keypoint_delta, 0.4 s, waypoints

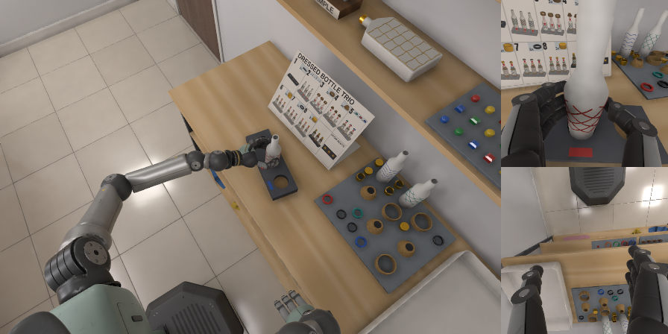R 106 843 -39, 0 100 0, -53 0 85, 126, tips 0 -75 145, 23 74 147, 0 74 147, -23 74 147. L 58 1040 560, 87 37 33, 35 2 -94, 52, tips 0 36 145, 23 -32 146, 0 -34 146, -23 -33 146. Base. Camera 1155, -2 90 43, 100 3 0

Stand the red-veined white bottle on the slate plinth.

R499500499501499501501499501 L499500499497501506501501496t500499500
